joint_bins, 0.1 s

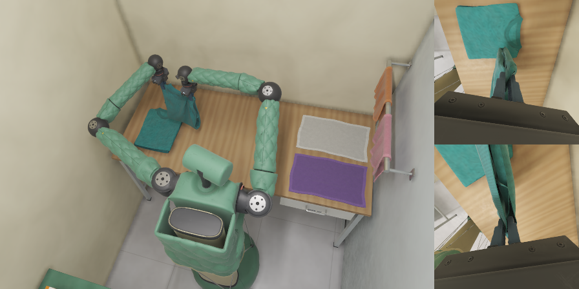R joints 117 -1 -99 86 -62 83 7, 659 302 1206, 0 0 -100, 97 -25 0, 7. L joints 101 69 -82 102 98 -107 -70, 714 505 1206, 0 0 -100, 97 -25 0, 8. Torso joints 668. Base. Camera -510 -339 2698, 49 22 -84, 27 -96 -10

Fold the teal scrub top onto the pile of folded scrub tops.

128 128 128 128 128 128 128 12 128 128 128 128 128 128 128 11 128 127 126 131
